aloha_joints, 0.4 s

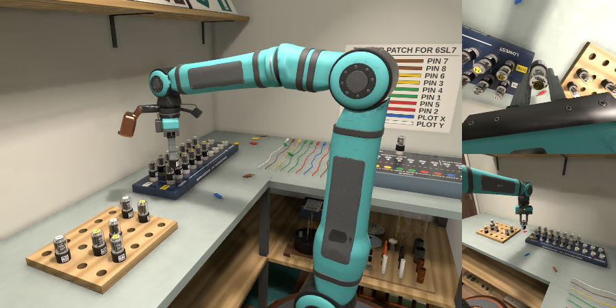R joints 26 -8 106 1 81 -44, 522 -226 173, 0 1 -100, -31 95 1, 28. Base. Camera 227 745 514, 11 -94 -33, -99 -11 -2
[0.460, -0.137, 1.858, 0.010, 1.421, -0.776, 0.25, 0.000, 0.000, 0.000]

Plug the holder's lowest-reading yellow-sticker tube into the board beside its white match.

[0.649, -0.057, 1.783, 0.001, 1.415, -0.994, 0.00, 0.000, 0.000, 0.000]
